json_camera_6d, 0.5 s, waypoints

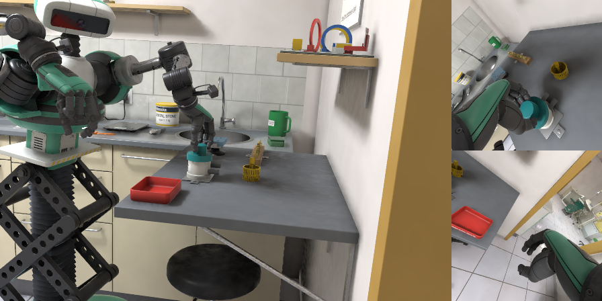R -307 -43 870, -6 98 21, 96 11 -26, 28, tips 15 26 124, 24 68 125, 6 68 125, -10 40 66, -21 39 60. L -71 -13 1232, -5 98 21, -51 15 -85, 41, tips 15 -18 124, 22 -74 125, 4 -74 125, -12 -68 122, -27 -71 110. Base. Camera 348, 6 -98 -21
{"right": {"position": [-0.307, -0.043, 0.870], "rotation": [0.279, -0.186, 0.942, 0.959, 0.113, -0.261], "gripper": 0.028, "thumb": [0.015, 0.026, 0.124], "index": [0.024, 0.068, 0.125], "middle": [0.006, 0.068, 0.125], "ring": [-0.010, 0.040, 0.066], "little": [-0.021, 0.039, 0.060]}, "left": {"position": [-0.071, -0.013, 1.232], "rotation": [0.859, 0.149, -0.489, -0.509, 0.153, -0.847], "gripper": 0.041, "thumb": [0.015, -0.018, 0.124], "index": [0.022, -0.074, 0.125], "middle": [0.004, -0.074, 0.125], "ring": [-0.012, -0.068, 0.122], "little": [-0.027, -0.071, 0.110]}, "base": [0.000, 0.000, 0.000]}

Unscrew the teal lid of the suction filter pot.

{"right": {"position": [-0.308, -0.043, 0.870], "rotation": [0.279, -0.186, 0.942, 0.959, 0.113, -0.261], "gripper": 0.028, "thumb": [0.015, 0.026, 0.125], "index": [0.024, 0.068, 0.125], "middle": [0.006, 0.069, 0.125], "ring": [-0.010, 0.040, 0.066], "little": [-0.022, 0.039, 0.059]}, "left": {"position": [-0.072, -0.012, 1.232], "rotation": [0.024, 0.207, -0.978, -0.998, -0.059, -0.037], "gripper": 0.043, "thumb": [0.015, -0.017, 0.124], "index": [0.021, -0.075, 0.125], "middle": [0.004, -0.075, 0.125], "ring": [-0.012, -0.076, 0.122], "little": [-0.027, -0.079, 0.110]}, "base": [0.000, 0.000, 0.000]}
